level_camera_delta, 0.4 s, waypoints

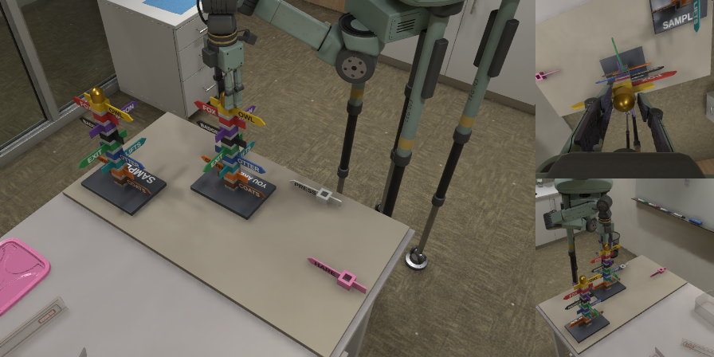R -96 710 964, 0 100 0, -61 0 79, 41. Base. Camera 1802, 0 72 70, 100 0 0

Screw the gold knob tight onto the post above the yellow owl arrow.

R500500500500390500500 B500500500
